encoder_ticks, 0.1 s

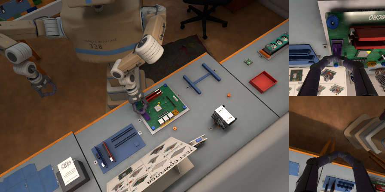R joints 140 49 -126 128 -74 25 27, 310 -331 989, 0 0 -100, -71 70 0, 0, tips 0 -4 139, 0 5 144. L joints 110 -6 -127 108 -71 -13 143, 411 156 856, 43 26 -87, -52 86 0, 0, tips 0 2 143, 0 -7 144. Torso joints 469. Base. Camera 850 221 1866, -47 -5 -88, 6 99 -8
3644,2611,613,3506,1203,2335,2355,0,0,-4,139,0,5,144,3295,1975,599,3279,1236,1902,3679,0,0,2,143,0,-7,144,469,0,0,2048

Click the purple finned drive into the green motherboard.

3649,2615,614,3512,1201,2336,2357,0,0,-7,141,0,3,144,3301,1978,605,3285,1233,1908,3679,0,0,-36,111,0,45,92,469,0,0,2048
